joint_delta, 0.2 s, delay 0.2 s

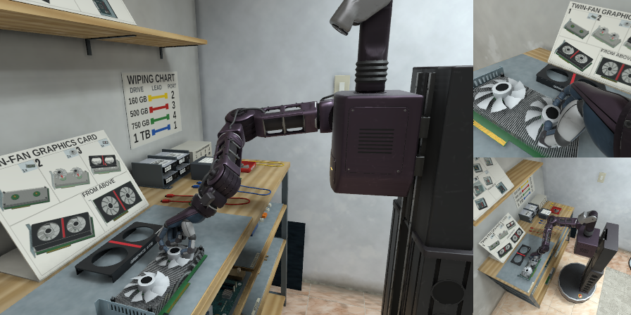R joints 86 2 -111 99 34 -62 132, 469 185 43, 2 46 -89, 100 -5 -1, 17, tips 13 19 91, 14 59 91, 5 38 53, -9 36 47, -18 35 43. Torso joints 654. Base. Camera 176 749 442, 23 -93 -27, -97 -23 -3

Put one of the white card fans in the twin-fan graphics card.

R501501501501501501499509t498492501i499508500m500499502r500499500l500500500 B500500500
